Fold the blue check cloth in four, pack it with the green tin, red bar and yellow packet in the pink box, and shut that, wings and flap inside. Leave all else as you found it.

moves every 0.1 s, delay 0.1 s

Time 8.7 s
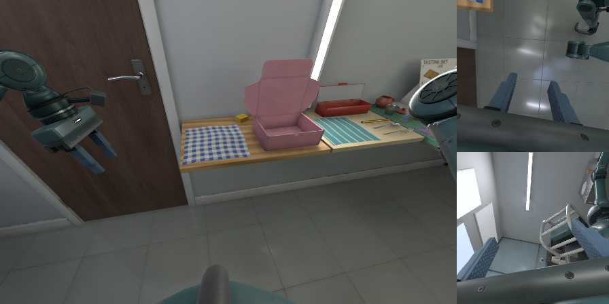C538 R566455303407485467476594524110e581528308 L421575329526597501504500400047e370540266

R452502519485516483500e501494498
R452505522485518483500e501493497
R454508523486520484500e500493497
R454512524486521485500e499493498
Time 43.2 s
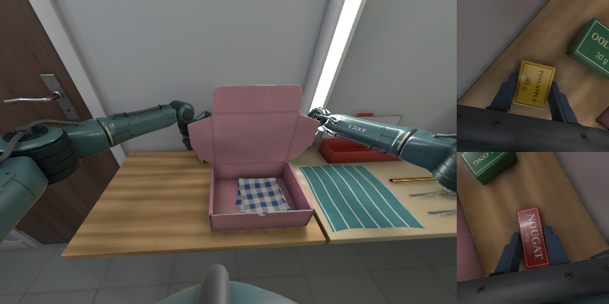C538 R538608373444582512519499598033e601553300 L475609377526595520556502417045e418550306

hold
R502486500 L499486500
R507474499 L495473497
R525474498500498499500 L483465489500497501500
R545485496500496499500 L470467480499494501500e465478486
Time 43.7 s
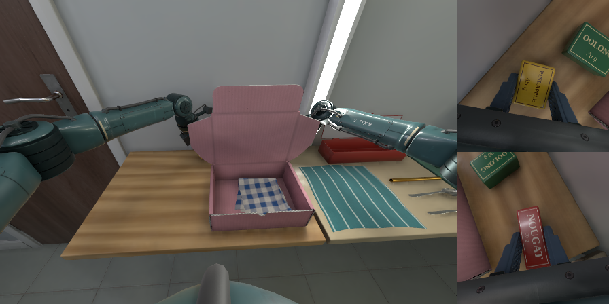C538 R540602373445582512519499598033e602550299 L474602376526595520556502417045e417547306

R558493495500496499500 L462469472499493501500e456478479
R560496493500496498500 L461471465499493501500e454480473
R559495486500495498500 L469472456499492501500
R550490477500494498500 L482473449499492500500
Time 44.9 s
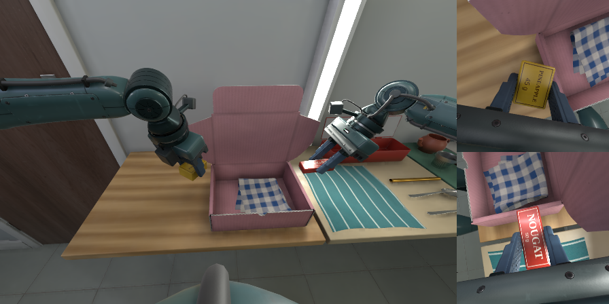C538 R554582331451587497491498600033e624543271 L480581329510596528591503458045e403525296

R479488474500497500500 L556521513501476499500e564499527
R486492483500498500500 L556521513501476499500
R493495492 L554522512501476499500
R497498497 L549524511502477499500
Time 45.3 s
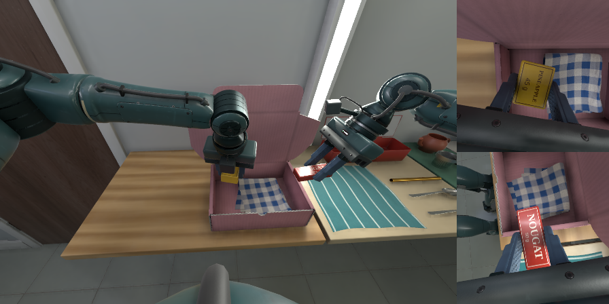C538 R548578323451587496488498599033e624542270 L504590334500595531600503492045e431527306

L535526508501484499500
L520528505
L507529503500498500500
L502527501500499500513e506513502
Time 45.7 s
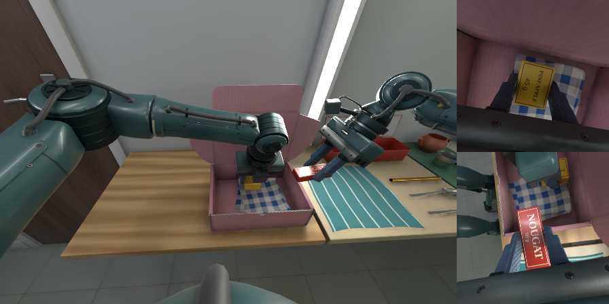C538 R548578323451587496488498599033e624542270 L514600337496595531600502506045e444532308

L500517500e502506501
hold
hold
hold
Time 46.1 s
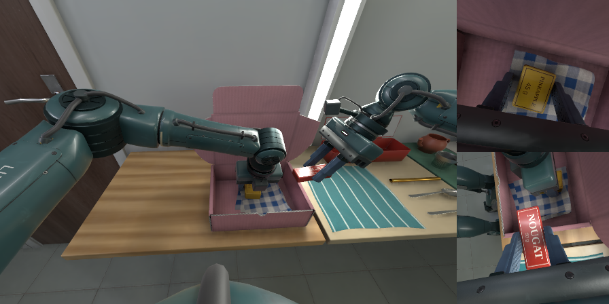C538 R548578323451587496488498599033e624542270 L514606337495595531600502507058e445536308

hold
L500499500
hold
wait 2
R495498495500499500500 L499485500501500499500
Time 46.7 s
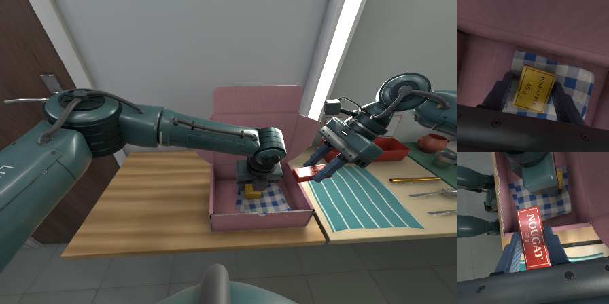C538 R548578323451587496488498599033e624542270 L514606337495595531600502507058e445536308

R489495488500497500500 L497471499501502499505
R481491478500496500500 L486464494500508498500
R474493474500495499500 L473465489499515497506
R468508487500496499500e490495518 L460470485499522497500e439485490
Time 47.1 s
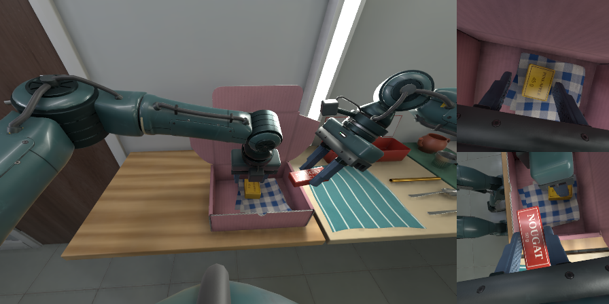C538 R540576315452587493483498599033e623541272 L508593334502595532600499496068e434529307

R467526506499497499500e484499528 L452478482499527496507e429490483
R473539521e483507530 L449482483498530496500
R482542527e485511525 L448484486498530496507
R491539521e488511517 L447491498499527496500
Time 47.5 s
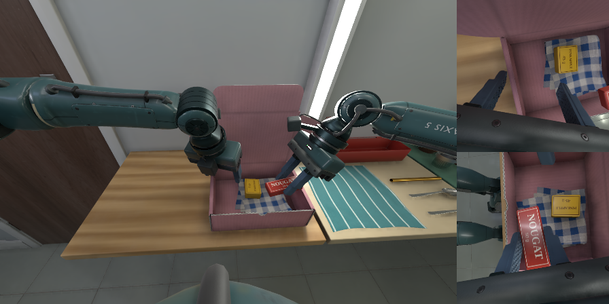C538 R530587320453588491480500598033e618542281 L490584328518595527592494461079e411526301

R496534512501500500500 L448500511499522497504
R499532505 L452508526499515498500
R500527502501500500513 L460513537500510498504
R501517500500500500500 L463518542500507498500
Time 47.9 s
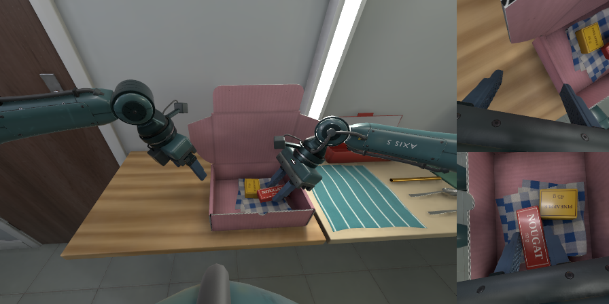C538 R528603325453588491480499598039e615547286 L467585337530593519576489436091e387536288

L464519544501507498505
L466519544501507498500e500514502
R501497500 L469518544501507498505e506512507
R501487500 L485516544503511497500e516514516
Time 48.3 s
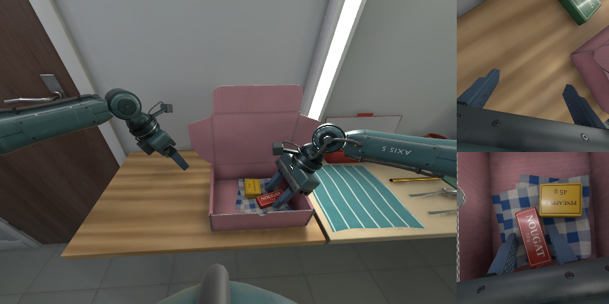C538 R528604325453588491480499598046e615548286 L452594356535592517568487428101e387543288

R502475500 L504514543504516496500e525516523
R509466499501501498500 L531505529506518494500e530511524
R520463498501501496500 L552498515506519493500e533508523
R533463496501501494500 L562492505506518494500e534505521
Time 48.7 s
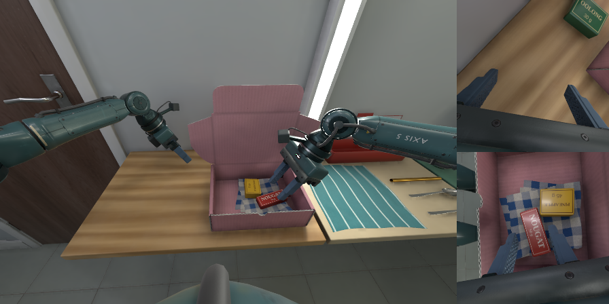C538 R530593324455589493481499598046e616544285 L459597368544589513551487415101e395547295

R543468494501502492500 L563492502506517494500e534505518
R547471494501503490500 L562492502506516494500e536506516
R547472494500504490500 L560493501505516494500e539504515
R547472494500505490500 L554493501505515494500
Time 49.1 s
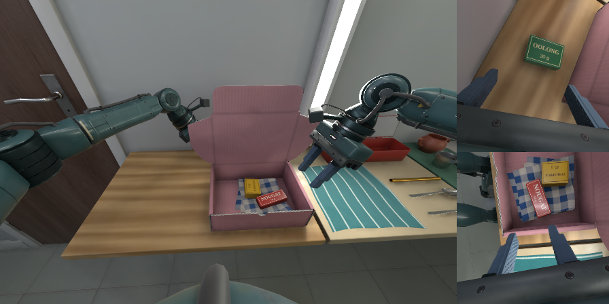C538 R551578322467594496485499599046e623539273 L489593370556583507523492403101e415550305

R546473494500506490500 L544494501504512495500
R537477495501505492500e506494485 L525496500502506497500
R528483497501504494500 L509500500501502499500
R516491498500502496500
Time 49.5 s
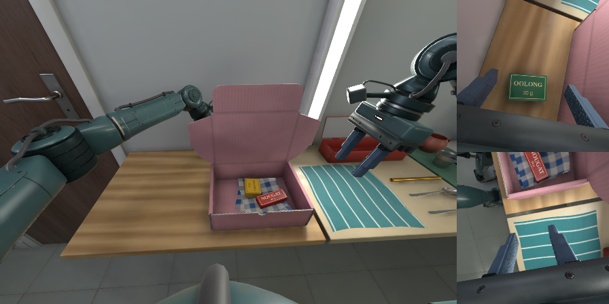C538 R566569320477597499492499600046e625539267 L501592370560580503512495401101e424551308

L499501500
hold
hold
L500511500
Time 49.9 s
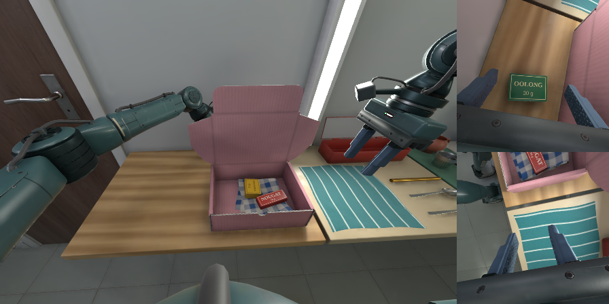C538 R568567319479598499493500600046e626538266 L501592370560580503512495401101e424551308

R500500500 L500522499500501501500
L500527499
L501524499
L501523500
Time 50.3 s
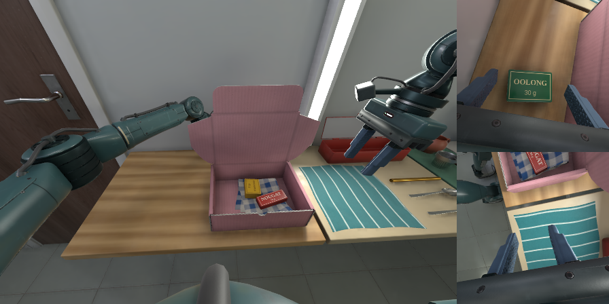C538 R568567319479598499493500600046e626538266 L501601370559581503511495401101e425555307

L500520500
L500512500
hold
hold
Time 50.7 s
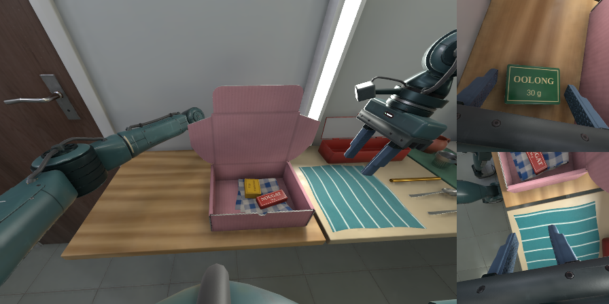C538 R568567319479598499493500600046e626538266 L501608369559581503511495401101e426559307

L500499500500500500497
hold
hold
L500500500500500500497
hold
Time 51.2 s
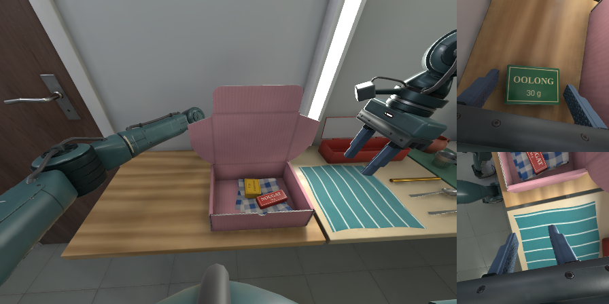C538 R568567319479598499493500600046e626538266 L501607369559581503511495401095e426559307

L500500500500500500497
hold
L500500500499500500497
hold
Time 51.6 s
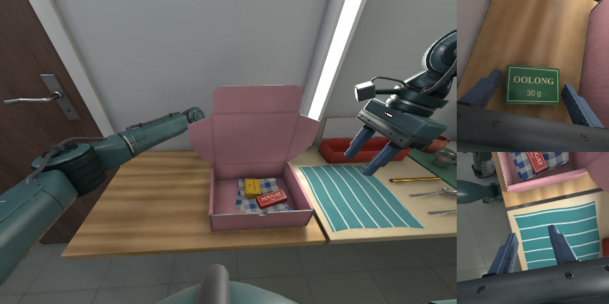C538 R568567319479598499493500600046e626538266 L501607369559581503511495401089e426559307

L500500500500500500497
hold
L500500500500500500497
L500500500
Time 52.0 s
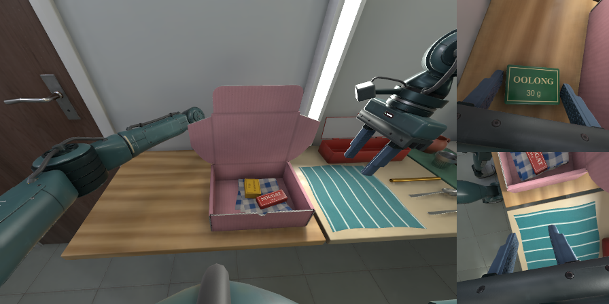C538 R568567319479598499493500600046e626538266 L501607369559581502511495401086e426559307

L500500500500500500497
hold
L500500500500500500497
hold
hold
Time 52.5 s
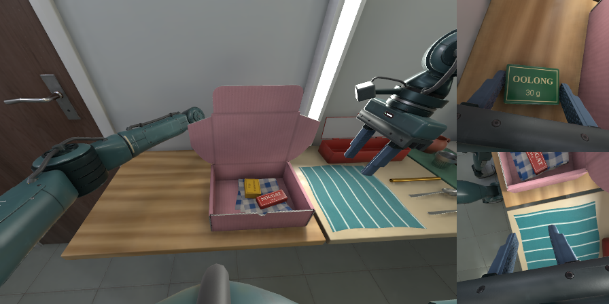C538 R568567319479598499493500600046e626538266 L501607369559581502511495401079e426559307

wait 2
L499487500
L495475500
L479470498500500500497e480483498
L462475496e467486493
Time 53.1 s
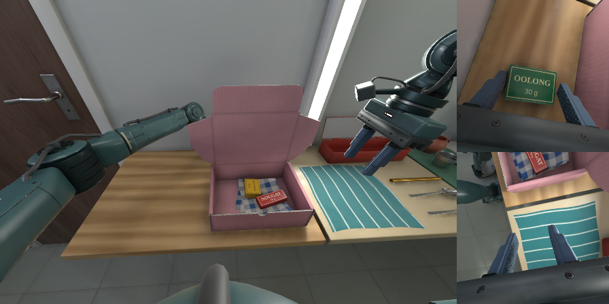C538 R568567319479598499493500600046e626538266 L500602369559581502511495401077e425557307

L460483496500500500497e468490492
L478492498e483495495
L495499499500501500497e497501499
hold
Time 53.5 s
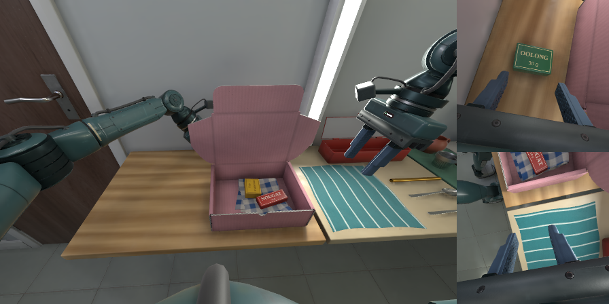C538 R568567319479598499493500600046e626538266 L487594368559580503511495401071e413552305

R500500500 L501501500500500500497
hold
L500500500500500500497
hold
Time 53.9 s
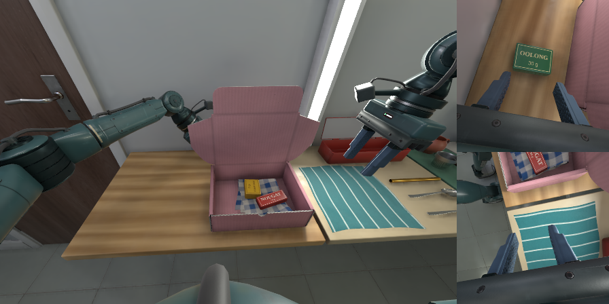C538 R568568319479598499493500600046e626538265 L487595368559580502511495401062e413553304

L500500500500500500497
L500500500
L500500500500500500497
hold
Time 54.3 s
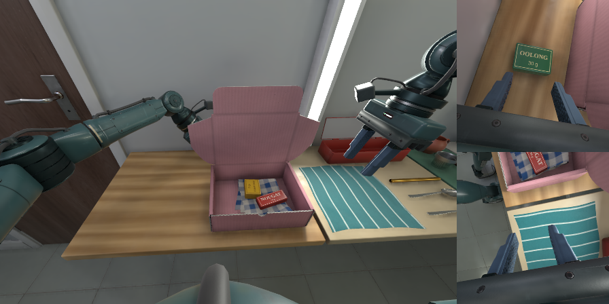C538 R568568319479598499493500600046e626538266 L487595368559580502510495401056e413553304

L500500500500500500497
hold
L500500500500500500497
hold
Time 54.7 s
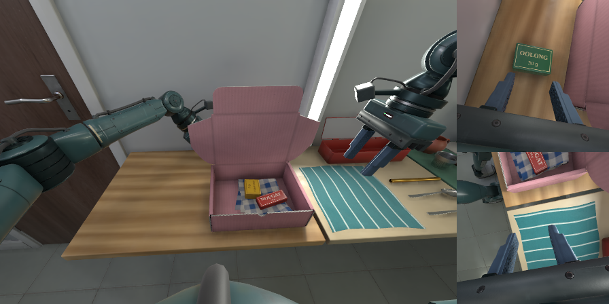C538 R568568319479598499493500600046e626538266 L487595368559580502510495401050e413553304

L500500500500500500497
hold
L500500500500500500497
hold
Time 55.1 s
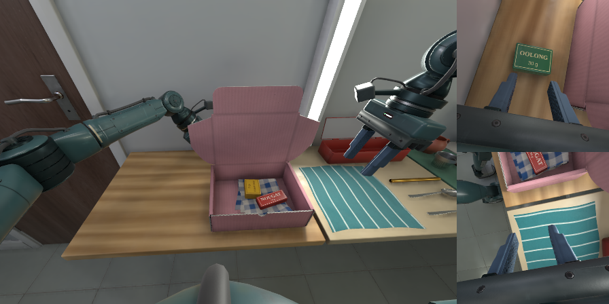C538 R568568319479598499493500600046e626538266 L487595368559580502510495401047e413553304

L500500500500500500497
hold
L500500500500500500497
hold
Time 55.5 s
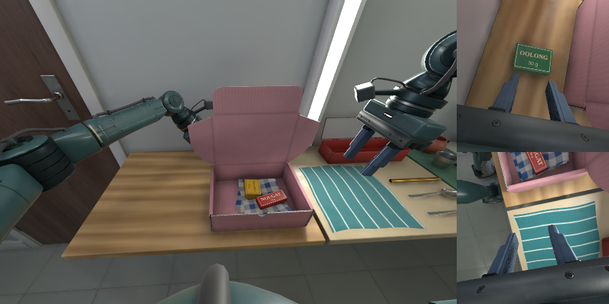C538 R568568319479598499493500600046e626538266 L487595368559580502510495401041e413553304

L500500500500500500497
hold
L500500500500500500497
hold
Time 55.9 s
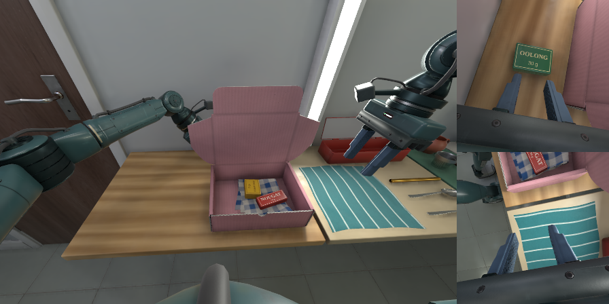C538 R568568319479598499493500600046e626538266 L487595368559580502510495401032e413553304

L500500500500500500497
hold
L500500500500500500497
hold
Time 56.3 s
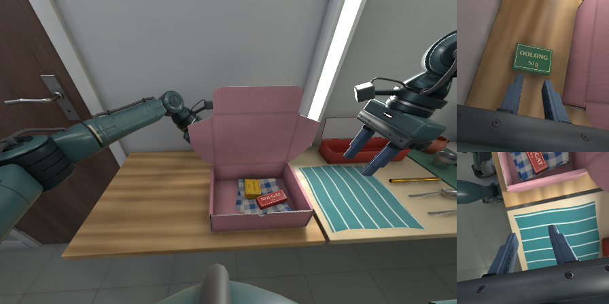C538 R568568319479598499493500600046e626538266 L487595368559580502510495401026e413553304

L500500500500500500497
hold
L500500500500500500497
hold
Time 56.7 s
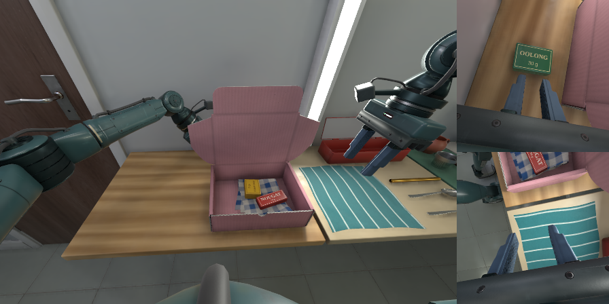C538 R568568319479598499493500600046e626538266 L487595368559580502510495401023e413553304

L500500500500500500497
hold
L500500500500500500497
hold
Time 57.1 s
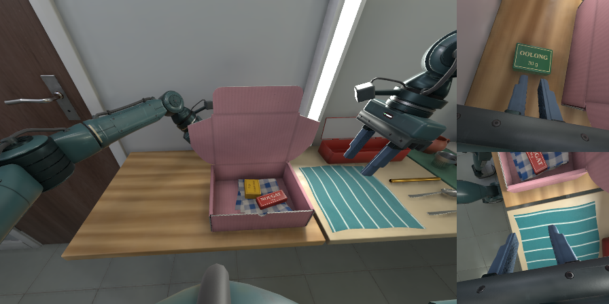C538 R568568319479598499493500600046e626538266 L487595368559580502510495401017e413553304

L500500500500500500497
hold
L500500500500500500497
hold
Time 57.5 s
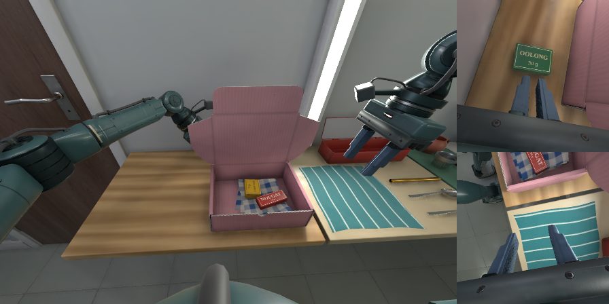C538 R568568319479598499493500600046e626538266 L487595368559580502510495401007e413553304

L500500500500500500497
hold
L505501501500500499540
L514503502501499498540
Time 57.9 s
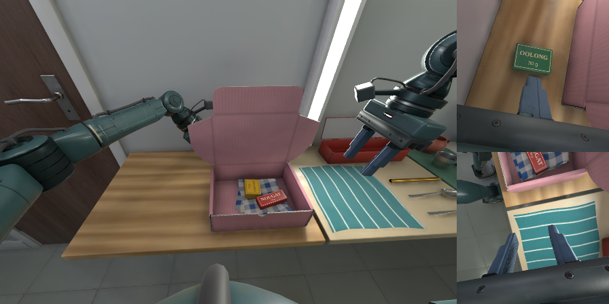C538 R568568319479598499493500600046e626538266 L487595368559580502510495401000e413553304

L521504502501498498540
L522504502502498498540
L521506502502498497540
L520509503501498497540
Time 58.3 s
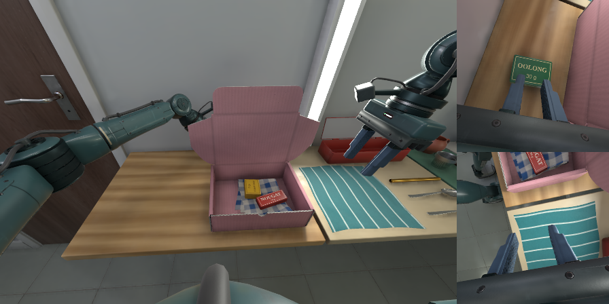C538 R568568319479598499493500600046e626538266 L495597369562578505513497401034e418556306

L517513502501499498540
L513517501501500499540
L508520500500500499537
L505521501e506507500
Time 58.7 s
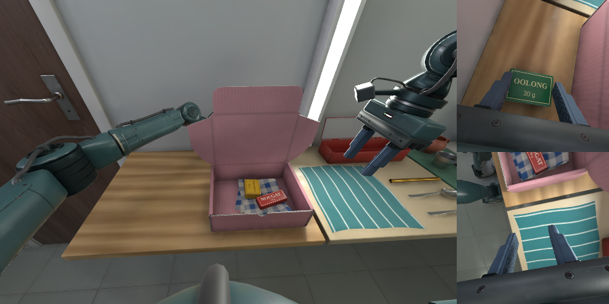C538 R568568319479598499493500600046e626538266 L502603370564576507513498401070e422560306

L502522500499500501497e505505500
L503521497497500502497e506508500
L503508499498500500497e504505500
L499498500500500500497
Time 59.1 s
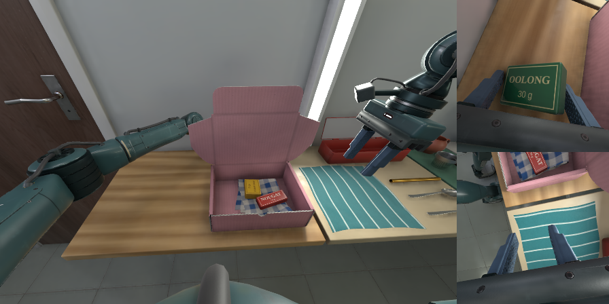C538 R568568319479598498493500600046e626538265 L503609370564577507514497401085e424562306

L499499500500500500497
L500499500500500500497
L500499500500500500497
hold
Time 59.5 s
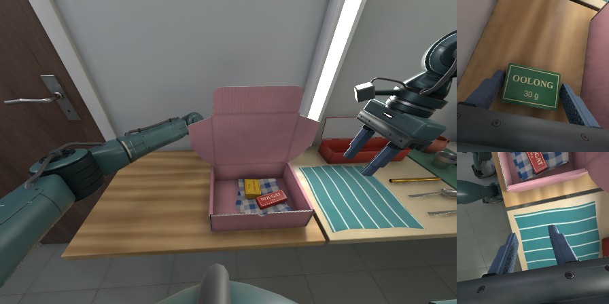C538 R568568319479598499493500600046e626538266 L503608370564577507514498401080e424562306

L499500500500500500497
L500500500
L500500500500500500497
hold
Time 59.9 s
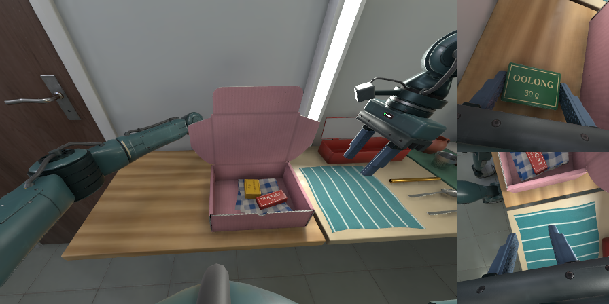C538 R568568319479598499493500600046e626538266 L503608370564577507514498401077e424562306

L500500500500500500497
hold
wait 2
L499487500500500500497
L494475501
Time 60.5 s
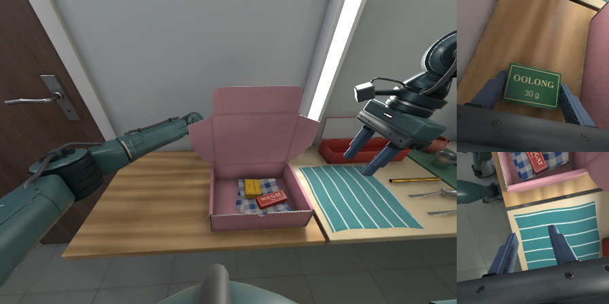C538 R568568319479598499493500600046e626538265 L503607370564577507514498401075e423561306

L478473503
L460481504
L446486506e469491492
L442490506
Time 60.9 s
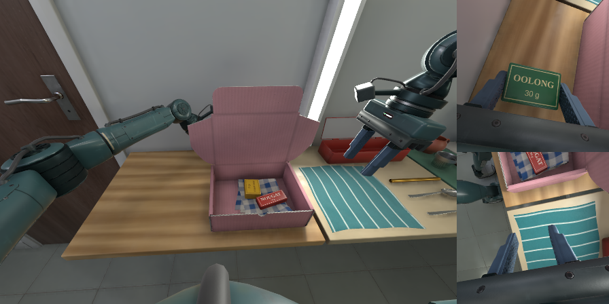C538 R568568319479598499493500600046e626538265 L488597371564577507514498401075e414557304

L441491506
L441490505
L444484499
L451476490499500501500e472487486
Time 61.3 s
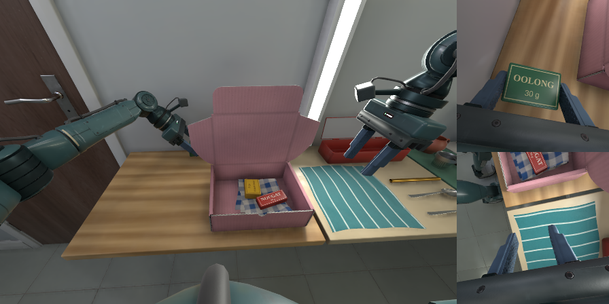C538 R568568319479598499493500600046e626538265 L466594373564576507514498401075e405556300

L470465478499501504500e472478484
L489458468499502505500
L503456462500502505500
L509456460500502505500
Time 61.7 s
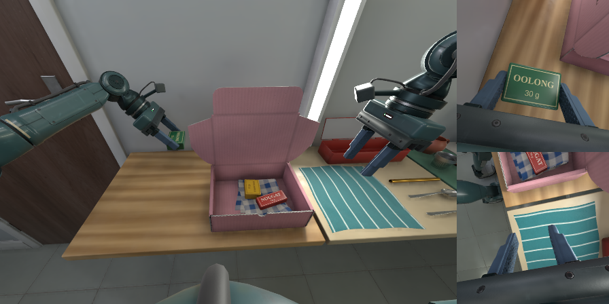C538 R568568319479598499493500600046e626538265 L456576361560580506512498401075e391547292

L512456460499502505500
L513456460499502505500e492475490
L513456460499502505500
L512456460499502505500
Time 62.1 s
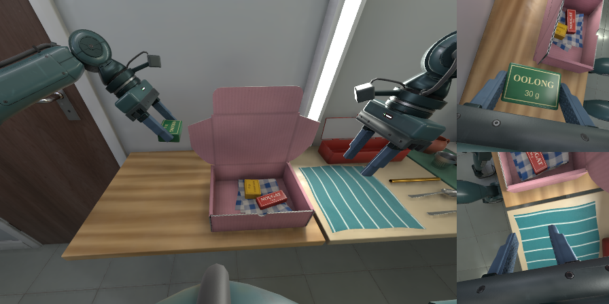C538 R568568319479598498493500600046e626538266 L461557344554584504510498401075e387536288

L514458460499502505500
L518465461499502505500
L527488467499502504500e507485502
L534515477499502503500e509495507
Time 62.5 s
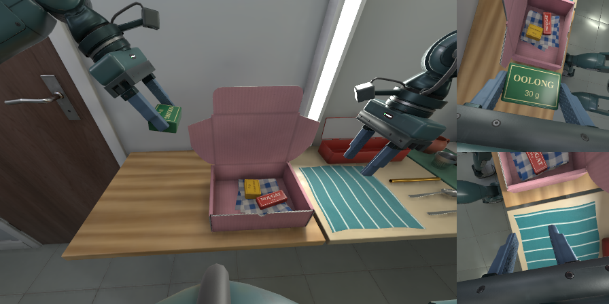C538 R568568319479598499493500600046e626538266 L467544329548588502508498400075e387530287

L536537489e511508512
L533547499e511516514
L531552504e512520515
L531552504e513521515
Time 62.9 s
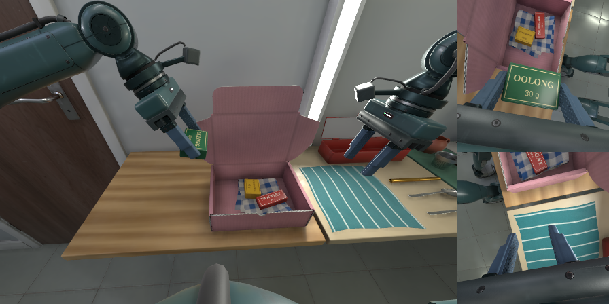C538 R568568319479598499493500600046e626538265 L482560325546589501507497400075e392531291

L530551504e516520515
L530552504e519519515
L527550505
L524547504
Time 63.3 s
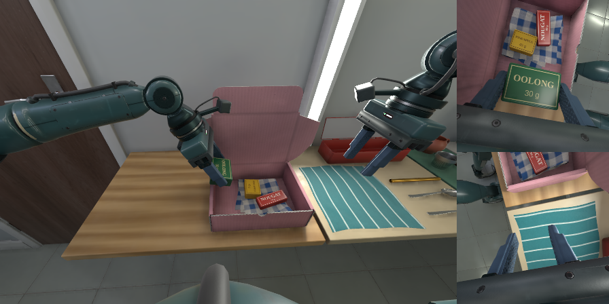C538 R568568319479598499493500600046e626538266 L496585327546589500507497400075e402542299

L516540502
L507533501
L502528501
L500526501500500499512
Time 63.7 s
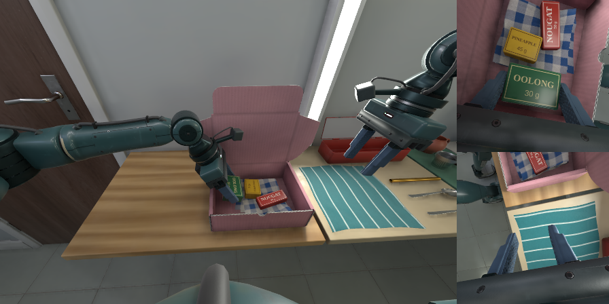C538 R568567319479598499493500600046e626538266 L500599328546589500507497400075e405548301

L500515500
hold
L500500500
hold
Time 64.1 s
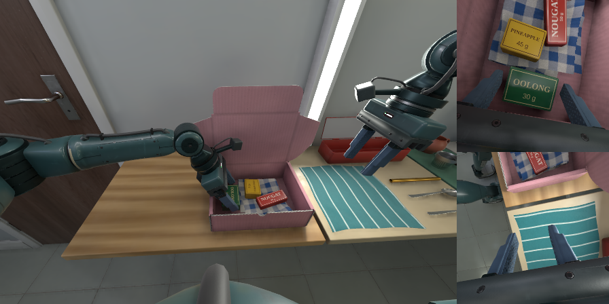C538 R568568319479598499493500600046e626538266 L500604328547588500507497400087e405552301

hold
L500497500
L500488500e499491500
L499478500e498484500
L497470499
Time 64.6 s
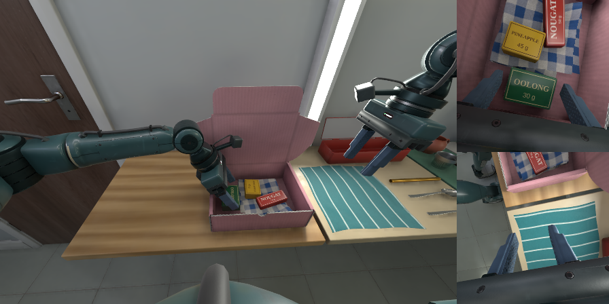C538 R568568319479598499493500600046e626538265 L500601328547588501507497400087e405551301

L494465498
L488462496
L482464494
L482471494
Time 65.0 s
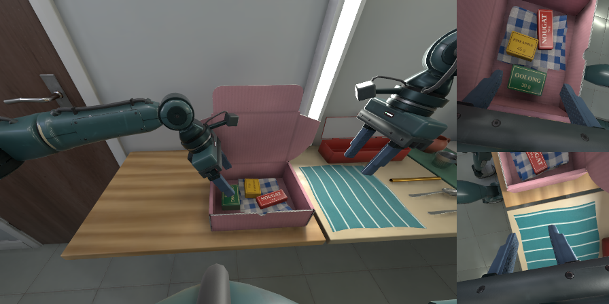C538 R568567319479598499493500600046e626538266 L496585327547588501507497400087e402543300

L486478495
L493488497
hold
hold
